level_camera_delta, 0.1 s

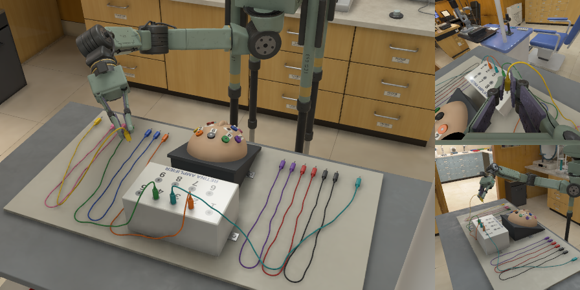R -226 649 893, 36 48 -80, -93 17 -31, 11. Base. Camera 896, -1 62 79, 100 2 0

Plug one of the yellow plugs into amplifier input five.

R515503456478498504489 B500500500
